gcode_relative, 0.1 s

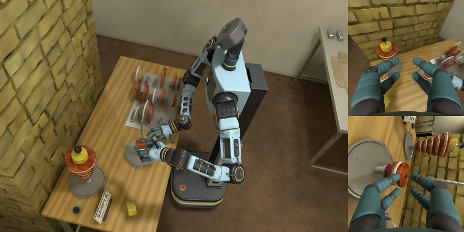R 413 140 137, 87 30 -39, 37 13 92, 20, tips 19 -19 131, 19 17 131, -19 17 131, -19 -19 132. L 451 387 440, 72 -49 -48, -57 -82 0, 26, tips 19 21 131, 19 -21 131, -19 -21 131, -19 21 131. Base. Camera 421 1056 1531, -8 -61 -78, -99 0 10

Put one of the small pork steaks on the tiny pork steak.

T1 G91 G1 X-9.6 Y-10.0 Z2.4 A-0.6 B1.9 C-1.0 S19.4
T1 M100 (middle) 0.0 1.1 0.0
T1 M100 (ring) 0.0 -0.5 -1.0
T2 G91 G1 X-0.3 Y-0.2 Z0.2 A0.0 B0.0 C0.0 S25.6
